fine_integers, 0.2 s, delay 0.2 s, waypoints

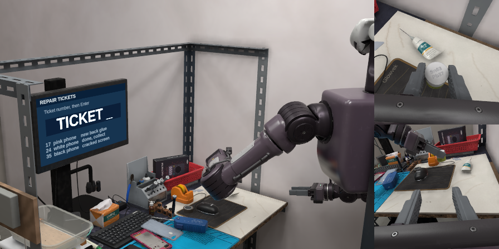R 474 50 126, 49 86 -15, 85 -51 -15, 46. L 624 270 113, 70 -30 -65, -40 -92 -1, 33. Camera -1103 719 850, 95 -14 -26, -14 -99 2
47361,5041,12601,-17559,-8437,-13764,4646,62363,27045,11255,26556,-5590,12243,3307

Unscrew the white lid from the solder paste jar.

47561,5632,7889,-17305,-9429,-14401,4646,56601,19854,10110,23295,-10979,10661,1
